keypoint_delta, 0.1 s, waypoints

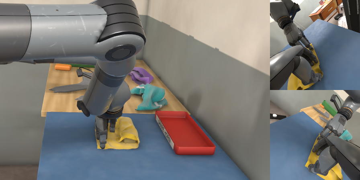R -57 478 960, 0 100 1, -14 -1 99, 39, tips 16 19 124, 26 74 125, 6 74 124, -13 40 67. L -78 478 1084, 0 100 0, -21 0 98, 33, tips 17 -21 123, 26 -70 124, 6 -71 124, -13 -40 63. Camera 494, 3 30 95, 100 -10 0

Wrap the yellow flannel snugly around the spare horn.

R503508499496501520500500486t501505500i500496500m500496500r500500499 L500507500505500479495501526t502479495i499509498m500508498r500499499
